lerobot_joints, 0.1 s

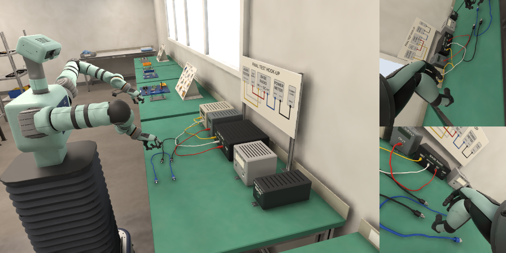R joints 95 34 -106 114 71 -103 170, 470 -59 942, 22 3 -98, 91 -36 19, 15, tips 14 20 90, 14 59 91, 5 36 62. L joints 106 112 -119 125 -103 21 169, 432 373 1052, 31 10 -94, -75 63 -18, 15, tips 14 -20 91, 14 -59 92, 5 -37 62. Torso joints 296. Base. Camera 440 -1162 1553, 18 89 -42, 97 -22 -7
{"right_j1.pos": 95.1, "right_j2.pos": 34.0, "right_j3.pos": -105.6, "right_j4.pos": 113.6, "right_j5.pos": 71.1, "right_j6.pos": -103.2, "right_j7.pos": 169.6, "right_grip.pos": 18, "right_thumb_x.pos": 14.3, "right_thumb_y.pos": 20.0, "right_thumb_z.pos": 90.3, "right_index_x.pos": 14.1, "right_index_y.pos": 58.6, "right_index_z.pos": 91.4, "right_middle_x.pos": 5.4, "right_middle_y.pos": 36.3, "right_middle_z.pos": 62.5, "left_j1.pos": 106.3, "left_j2.pos": 111.7, "left_j3.pos": -119.5, "left_j4.pos": 125.0, "left_j5.pos": -103.4, "left_j6.pos": 21.2, "left_j7.pos": 169.1, "left_grip.pos": 19, "left_thumb_x.pos": 13.9, "left_thumb_y.pos": -19.8, "left_thumb_z.pos": 90.8, "left_index_x.pos": 14.0, "left_index_y.pos": -59.0, "left_index_z.pos": 91.5, "left_middle_x.pos": 5.3, "left_middle_y.pos": -36.7, "left_middle_z.pos": 62.2, "t1.pos": 295.9, "forward.pos": 0.0, "left.pos": 0.0, "turn_left.pos": 0.0}

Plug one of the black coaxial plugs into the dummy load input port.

{"right_j1.pos": 95.0, "right_j2.pos": 34.1, "right_j3.pos": -105.6, "right_j4.pos": 113.4, "right_j5.pos": 71.0, "right_j6.pos": -103.0, "right_j7.pos": 169.3, "right_grip.pos": 18, "right_thumb_x.pos": 14.2, "right_thumb_y.pos": 19.8, "right_thumb_z.pos": 90.4, "right_index_x.pos": 14.1, "right_index_y.pos": 59.3, "right_index_z.pos": 91.0, "right_middle_x.pos": 5.4, "right_middle_y.pos": 36.3, "right_middle_z.pos": 62.0, "left_j1.pos": 106.3, "left_j2.pos": 111.4, "left_j3.pos": -119.5, "left_j4.pos": 124.8, "left_j5.pos": -103.5, "left_j6.pos": 21.2, "left_j7.pos": 169.3, "left_grip.pos": 19, "left_thumb_x.pos": 13.8, "left_thumb_y.pos": -19.9, "left_thumb_z.pos": 90.8, "left_index_x.pos": 14.3, "left_index_y.pos": -59.8, "left_index_z.pos": 91.1, "left_middle_x.pos": 5.3, "left_middle_y.pos": -37.0, "left_middle_z.pos": 61.3, "t1.pos": 295.9, "forward.pos": -0.1, "left.pos": 0.0, "turn_left.pos": 0.0}
